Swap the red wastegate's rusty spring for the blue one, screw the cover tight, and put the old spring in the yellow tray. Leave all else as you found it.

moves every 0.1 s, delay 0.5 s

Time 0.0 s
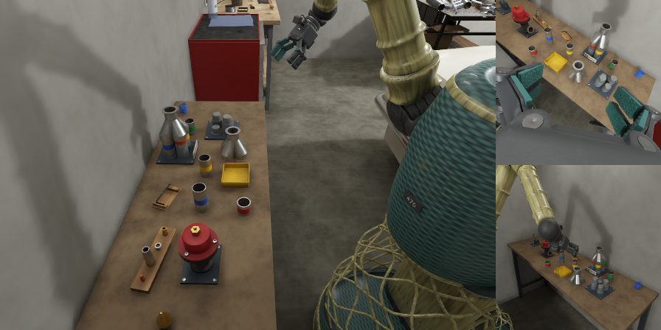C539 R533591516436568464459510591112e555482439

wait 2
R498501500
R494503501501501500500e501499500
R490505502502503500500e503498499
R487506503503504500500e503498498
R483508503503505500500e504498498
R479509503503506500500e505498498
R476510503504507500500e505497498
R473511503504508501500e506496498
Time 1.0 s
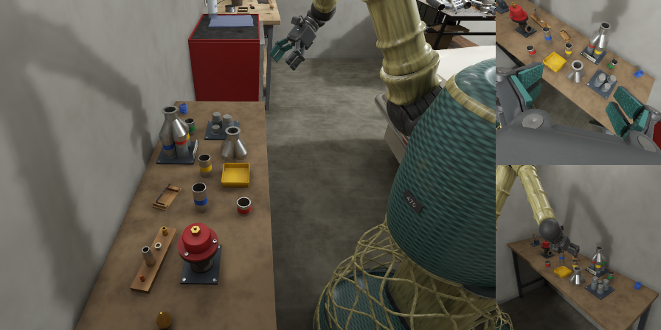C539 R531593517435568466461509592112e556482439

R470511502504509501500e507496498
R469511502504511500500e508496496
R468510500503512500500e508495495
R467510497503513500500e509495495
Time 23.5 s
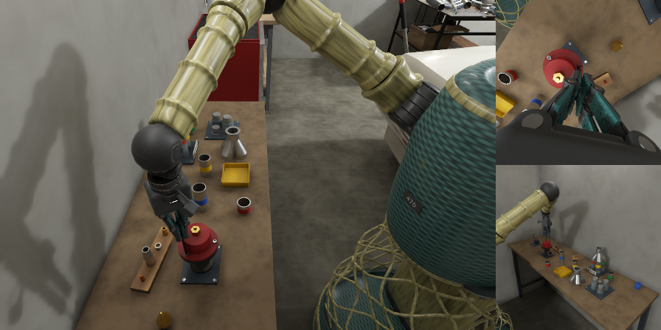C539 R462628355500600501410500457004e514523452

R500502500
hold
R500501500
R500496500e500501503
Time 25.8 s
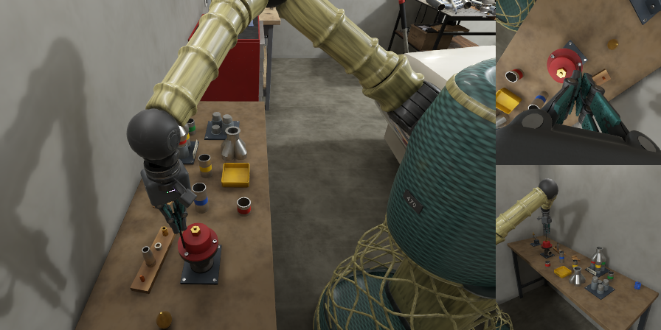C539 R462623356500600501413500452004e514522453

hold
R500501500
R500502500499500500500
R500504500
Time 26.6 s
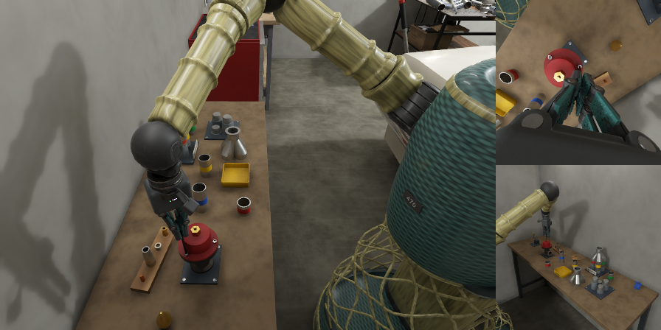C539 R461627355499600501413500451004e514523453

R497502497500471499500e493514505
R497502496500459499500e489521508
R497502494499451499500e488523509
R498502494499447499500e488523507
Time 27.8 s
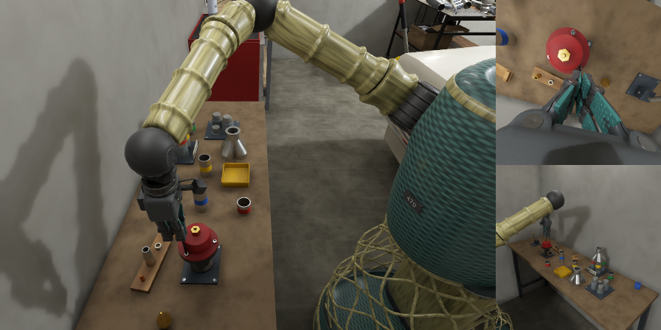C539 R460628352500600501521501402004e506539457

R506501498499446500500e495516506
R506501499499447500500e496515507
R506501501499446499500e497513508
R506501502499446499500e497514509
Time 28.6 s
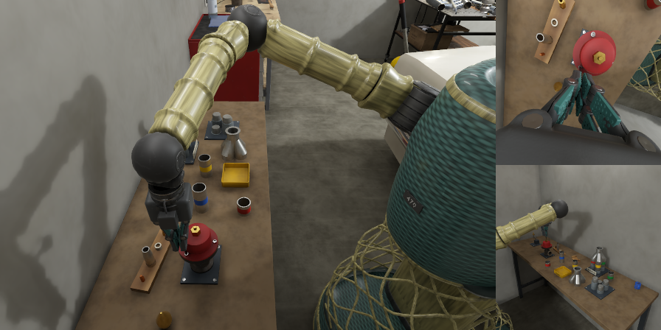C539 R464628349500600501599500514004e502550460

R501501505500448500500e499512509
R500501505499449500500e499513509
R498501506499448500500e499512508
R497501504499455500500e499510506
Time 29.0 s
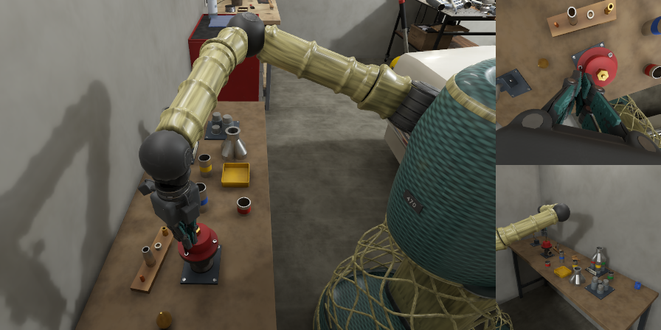C539 R466628351500600500550500587004e501556465

R497500503500465500500e499507503
R498497501500479500500
R499493500
R501493498499508501500
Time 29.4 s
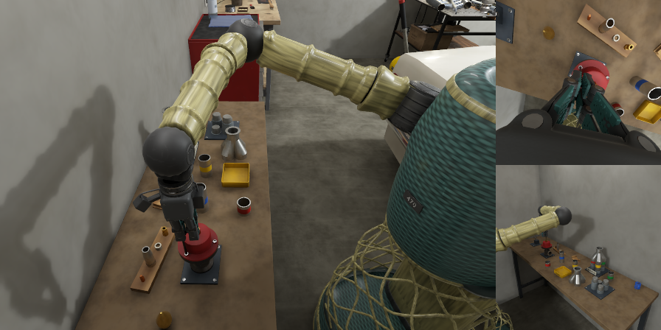C539 R467628353500600500475500597004e500561468

R502496497500521501500e501495499
R502499496500534500500e501493496
R502500495500545500500e501491495
R502499494500550500500e501490493
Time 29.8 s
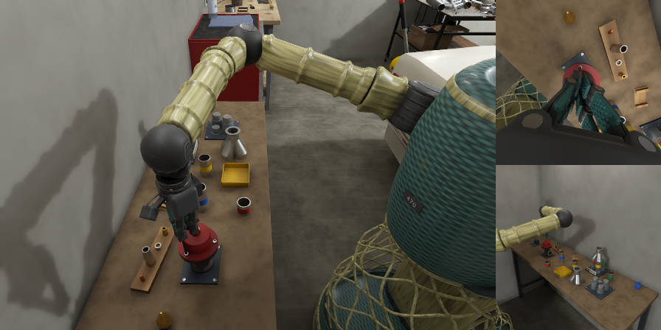C539 R466628355501600501437500578004e500562469

R501499493500551500500e501489492
R499500493500552500500e501489492
R497500494500551500500e501490492
R497500495500551501500e502489493
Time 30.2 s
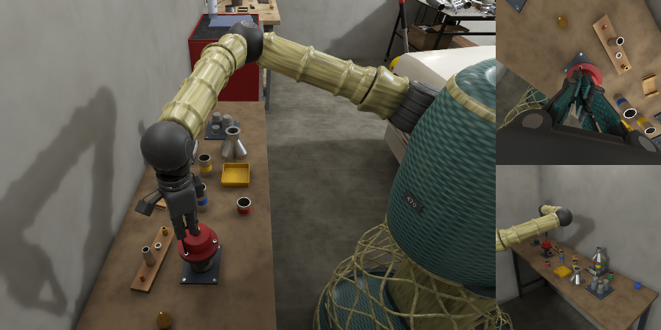C539 R466626353500600500471500596004e501559467

R496500496500552501500e503487493
R495499496500553500500e503487493
R494499497500554500500e503487493
R494500498500554500500e503487493
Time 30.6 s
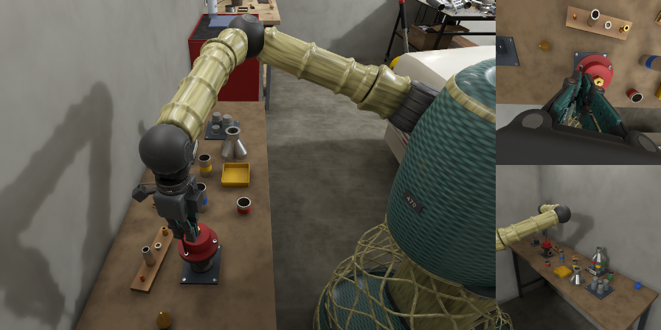C539 R467626351501600500537500593004e501556465

R495501500500554500500e504486494
R494499502500554501500e505485495
R494499503500554501500e505485496
R495499504500554500500e506485496
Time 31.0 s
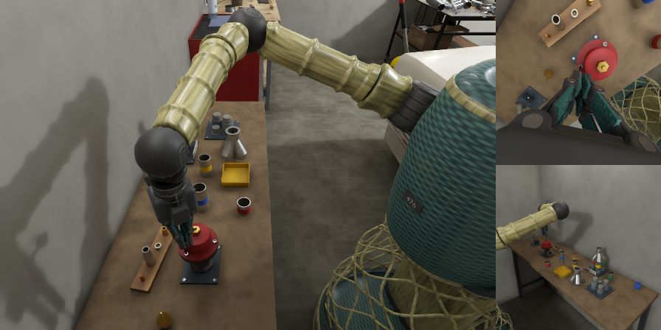C539 R464626349500600500595500530004e502549461

R496500504500554500500e506485496
R497500505500554501500e507484496
R498500506500554501500e508482496
R500499507500553500500e509481496
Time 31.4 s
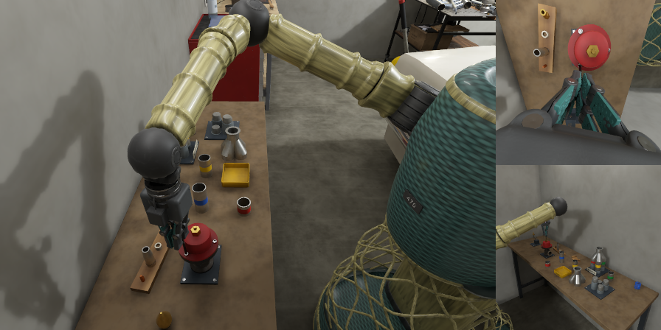C539 R462626349500600500587500451004e504543458

R501499506500553500500e509481496
R502500506500554500500e510481495
R503500505500554500500e511480493
R504499505500553500500e512478492
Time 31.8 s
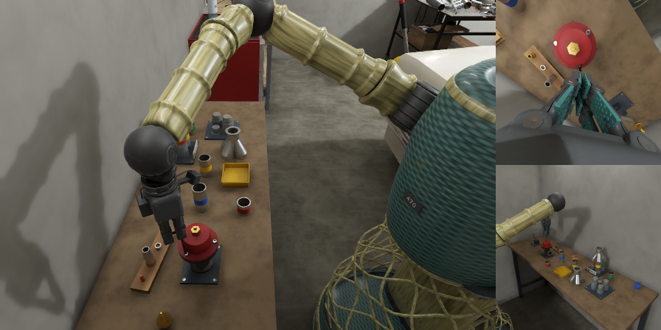C539 R460626351499600500524500403004e507536457

R505499504500551500500e512478490
R506500503500545500500e511480490
R505500502501536500500e509484490
R503499501501524500500e506490493
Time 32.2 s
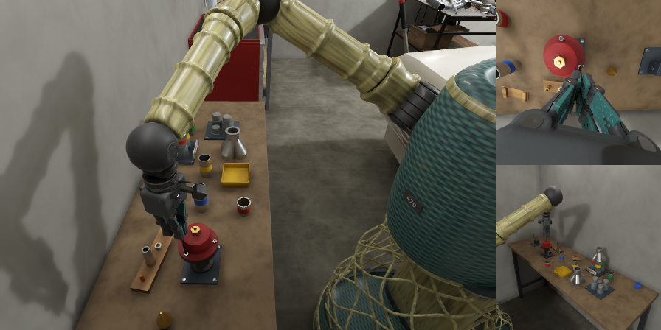C539 R460626354500600500446500416004e512527454

R501500500500513500500
R500500500500505500500
hold
hold
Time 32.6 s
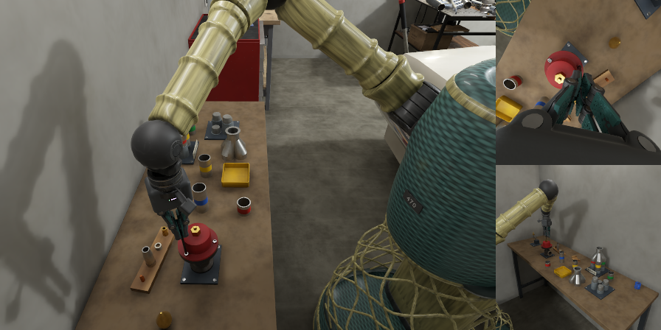C539 R462626356500600500404500472004e516519450

R501501499
R501502499499500501500
R500504500
R500505500
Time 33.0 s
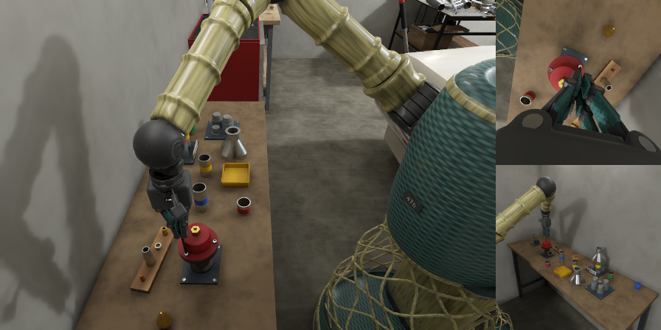C539 R463626356500600501401500489004e517517449

hold
hold
R500502499500492500500
R499502499500487500500
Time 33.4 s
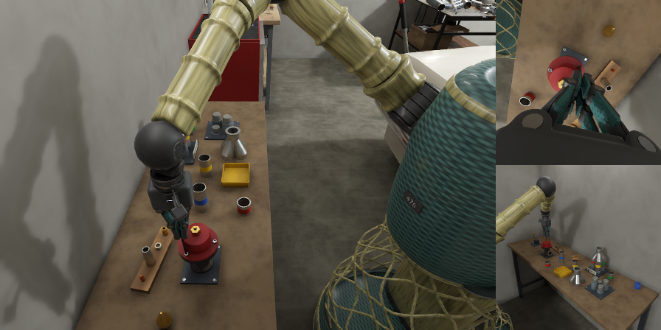C539 R463627356500600500401500489004e517517449

R500502500500497499500e497505503
R501502500500511499500e500499499
R503502500500517500500
R503502499500516500500
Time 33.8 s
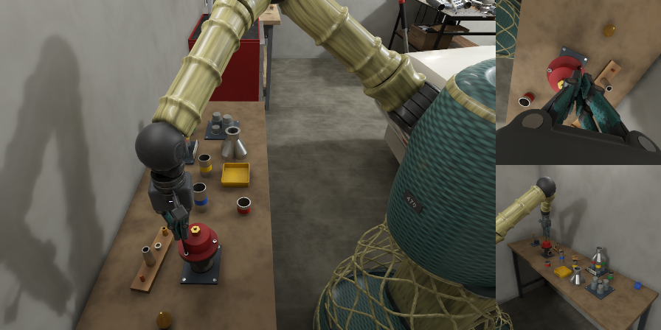C539 R463628356499600500401499485004e517518449

R501502499501503500500
R499502499500491500500e496507503
R499502500500491500500
hold
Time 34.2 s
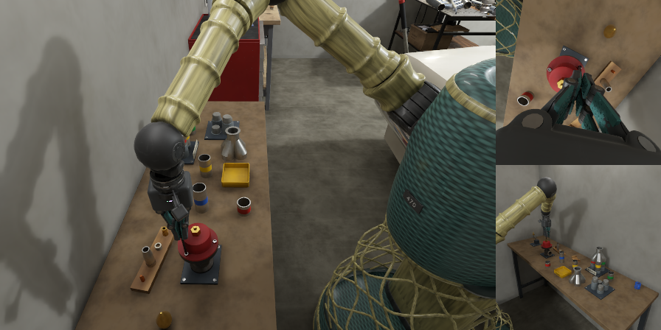C539 R463628356500600499400500494004e517517449

R500502500500499500500
hold
hold
R499502499500486500500
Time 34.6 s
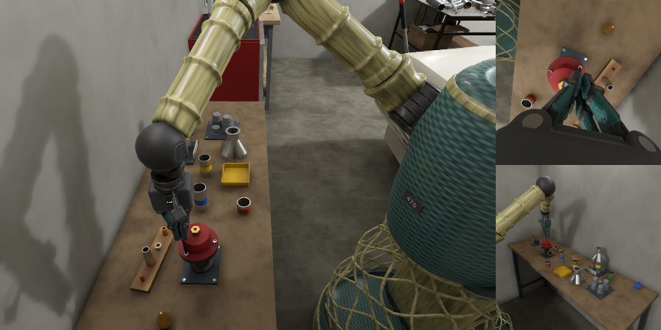C539 R463628356500600500400500490004e517518449

R497501498500471500500e491514508
R495501497500460499500
R495501496499451499500e486525513
R495501495499447500500e486527513
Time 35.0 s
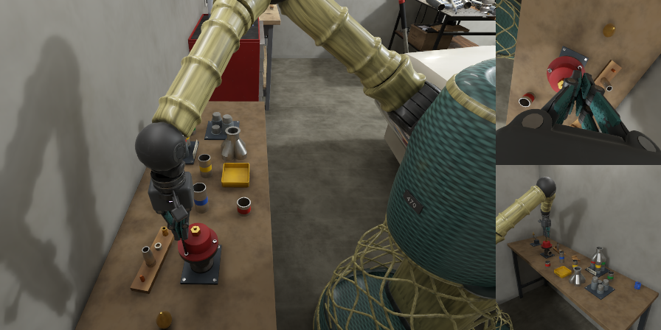C539 R463628356500600500401500490004e517518449

R496501494499446500500e487525510
R497501494499446499500e488523508
R498501493499447499500e489522506
R500501493499446500500e491520506
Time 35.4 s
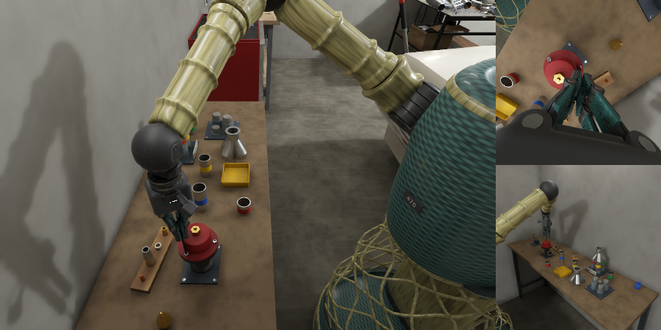C539 R461628355500600501421500438004e513525453

R501501493499447500500e492518504
R502501493499446500500e492519504
R503501493499446500500e492519504
R504500494499446500500e493517504
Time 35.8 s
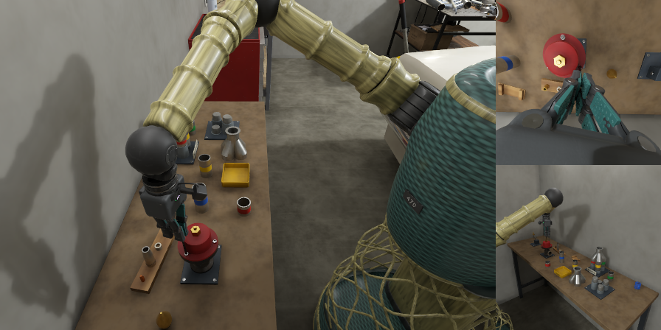C539 R460628353501600500490500401004e508535456

R505500495499446500500e494516505
R505500496499447500500e495515505
R506500497499446500500e496514506
R506500498499447500500e496514507
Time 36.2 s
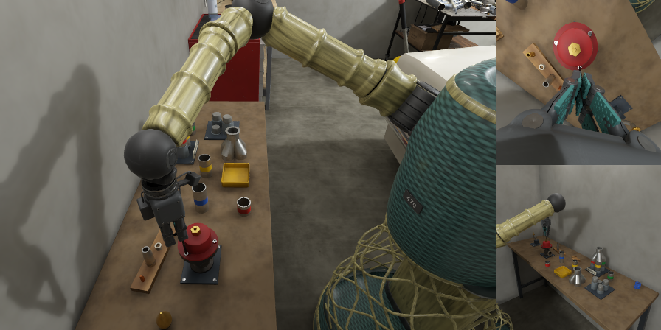C539 R461628350501600501564500423004e504542457

R506500500499447500500e497514509
R506500501499446499500e497515510
R505500502499446499500e498513510
R504500503499447499500e498513511
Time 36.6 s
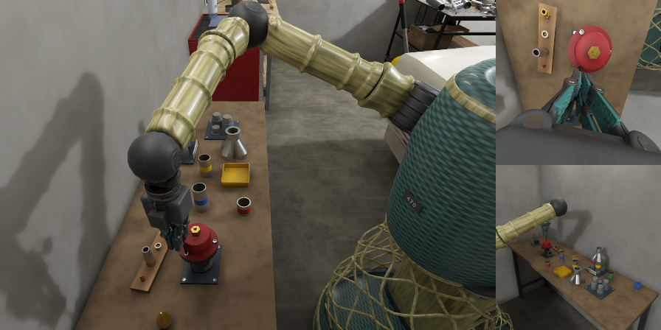C539 R463628349500600501600500492004e502548459

R504500504499447500500e498514510
R503500505499447500500e499513511
R501500505499448499500e499512510
R500500505499449499500e499512509
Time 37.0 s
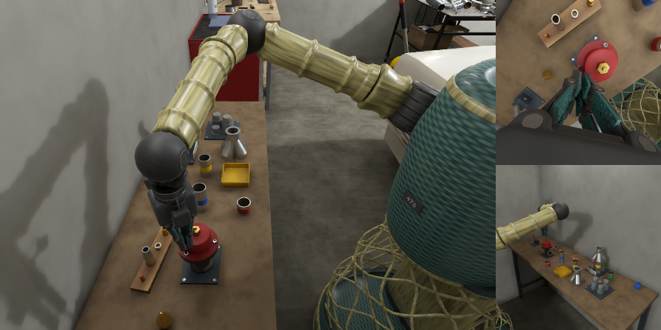C539 R465628350500600501575499566004e501553462

R499500505499449500500e499512508
R498500504499454500500e500510509
R498500503499462500500e499508504
R498497501499476501500
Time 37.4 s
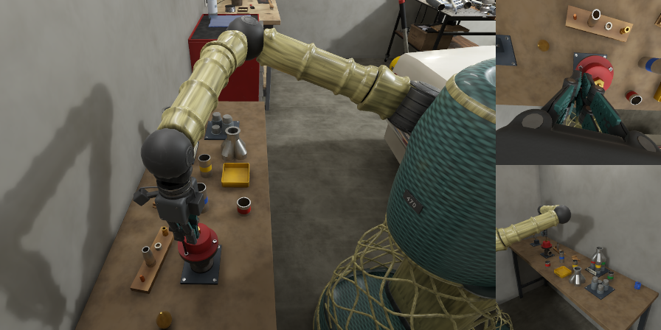C539 R467628352500600501517499599004e501557465

R499493500500490501500
R500492498499505501500
R501495497499519500500e501496499
R502499497500532500500e500496496
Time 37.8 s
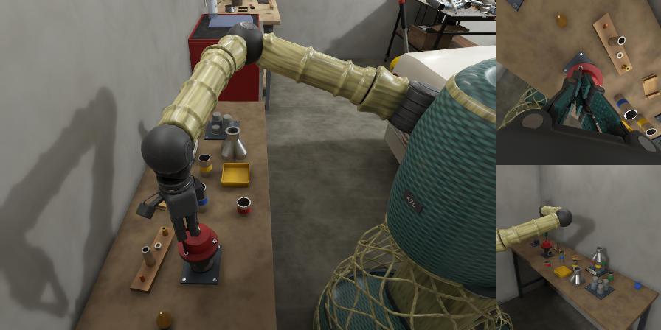C539 R466628354501600500444500583004e500562468

R502500495500543500500
R502500493500549500500e501489493
R501499493500551500500e501490492
R499499494500552500500e501489492
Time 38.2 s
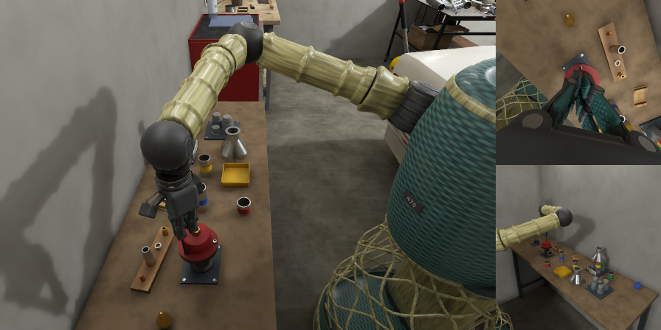C539 R466626354500600500447500585004e500561468

R497500495500551500500e501489492
R497500494500551500500e502488492
R496500495500552501500e502489492
R495499496500554501500e502488492
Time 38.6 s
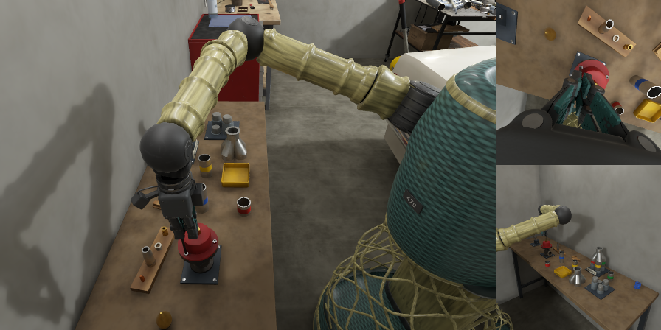C539 R467626351500600500515500599004e501557465

R494499498500554500500e503487493
R494500498500554500500e504486493
R494501499500554500500e504487494
R494499501500553501500e504487495
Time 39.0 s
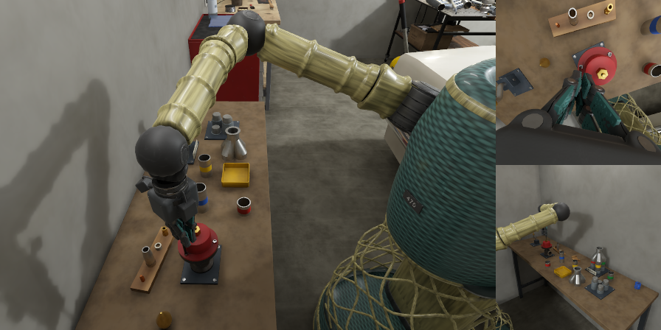C539 R465626349500600500580500560004e502552462

R495499503500553500500e505486497
R495500504500554500500e506484496
R496500505500554500500e507484497
R497500505500553501500e507484497
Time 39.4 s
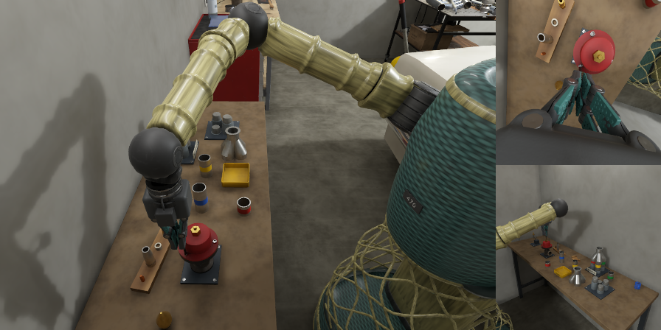C539 R462626349500600500599500483004e503546459

R499499506500554501500e508483497
R500499506500554500500e509481497
R501500507500554500500e509481496
R501499507500554500500e510480495
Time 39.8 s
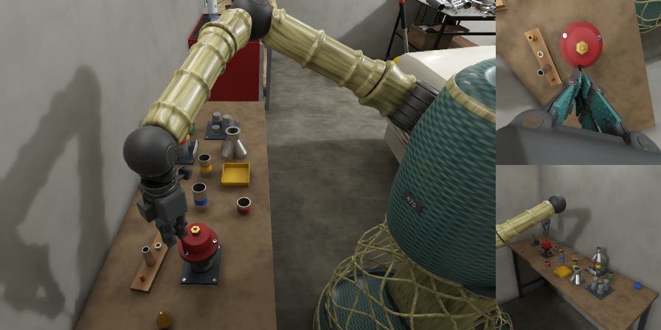C539 R460626350500600500556500417004e505540457

R503500506500554500500e511479493
R505499505500553500500e512478491
R505499504500552500500e512478490
R505499503500547500500e511480489
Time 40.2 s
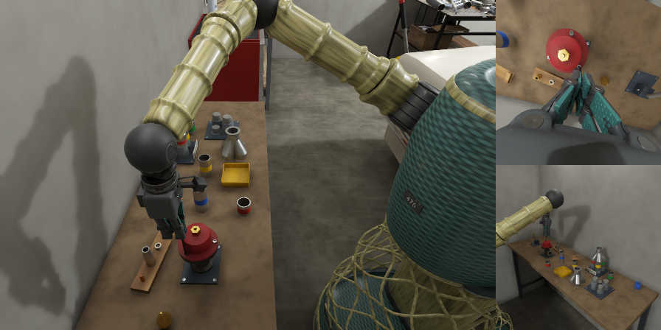C539 R460626353500600500478500402004e509532456

R505500502501539500500e510483489
R503500501501526500500e507489492
R502500500500515500500
R501500499500507500500
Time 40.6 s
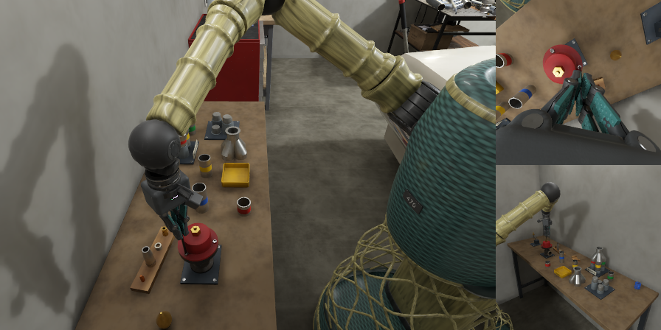C539 R461626355500600500415500448004e514522453

hold
hold
hold
R500500501
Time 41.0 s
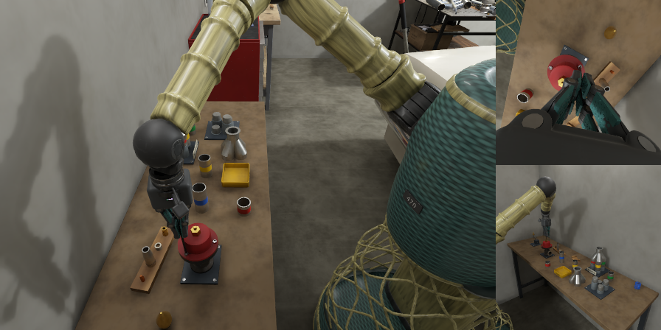C539 R463626356500600500401500488004e518517449

R501502501
R501504500
R500505500
R500504500
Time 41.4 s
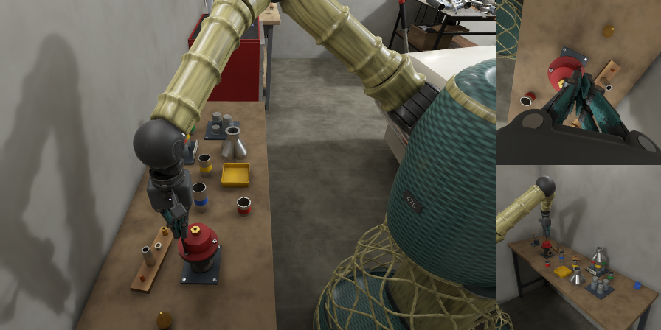C539 R463626356500600500401500490004e518517449

R500502500500500500500
hold
hold
R499501499500486500500e495508506
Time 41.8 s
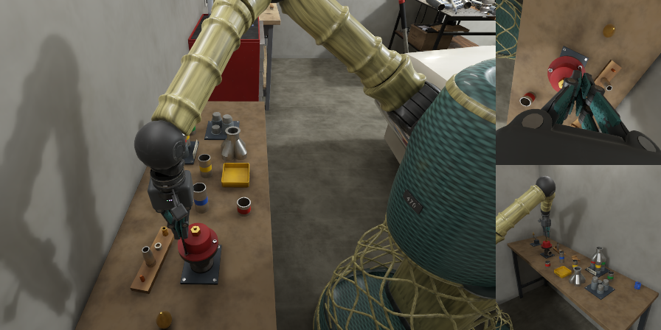C539 R463627356500600500401500490004e517517449

R497501499500471500500
R495501498500459500500e488520512
R495501496500450500500e486524512
R495501495500445500500e486525511
R496501494500445499500e487525509
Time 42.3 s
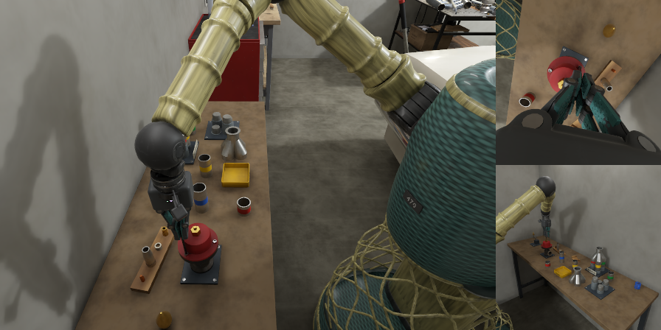C539 R463627356500600500402500482004e517518450

R497500493499444499500e488524507
R498500492499444499500e489522506
R500500492499444500500e490520505
R501500492499444500500e491519504
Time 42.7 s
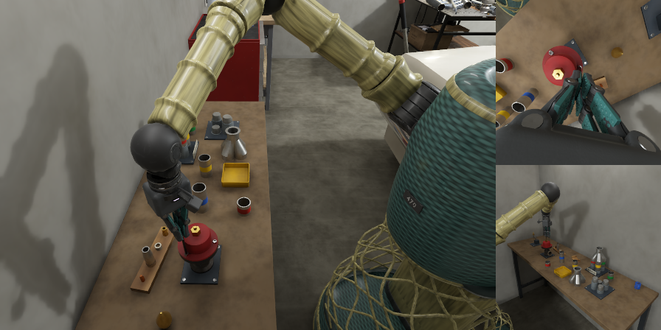C539 R461627355500600500437500423004e511527454

R502500493499445500500e492519504
R504500494499445500500e493518505
R505500495499445500500e494516505
R506500495499445500500e494517505
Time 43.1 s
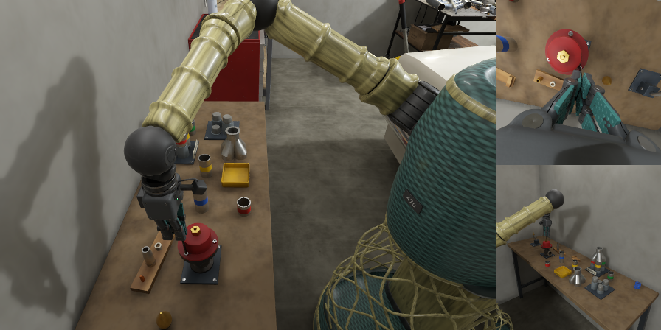C539 R460628352500600500515500401004e507536456

R506500496499446500500e495515505
R506500498499445500500e496514507
R507499499499445499500e496515507
R506499501499446499500e497514509
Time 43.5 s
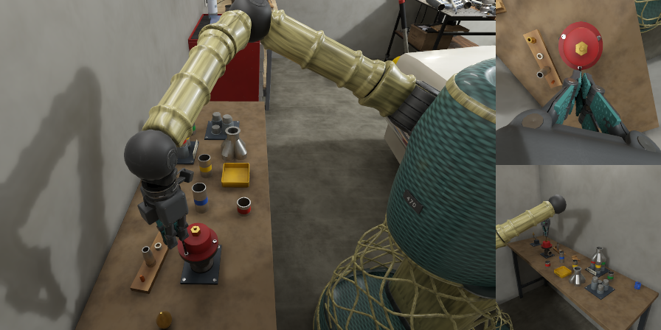C539 R461628350500600501583500444004e504544458

R506500502499447500500e498512509
R505500503499448500500e498513510
R504500504499448500500e498513510
R503500505499447499500e498514510
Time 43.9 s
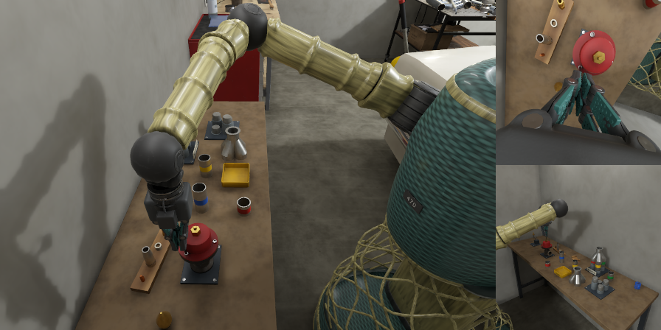C539 R464628349500600501597499523004e502550460

R502500505500448500500e499512509
R501500505500448500500e499511508
R499500505500449500500e499511508
R498500505499453500500e499511507
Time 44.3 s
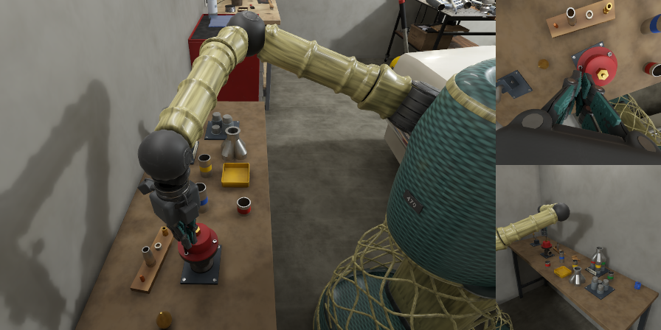C539 R466628351500600501552499586004e501555464

R498500504499463500500e500508506
R498498502500475500500e500504504
R499494500500488501500
R500492498499501501500
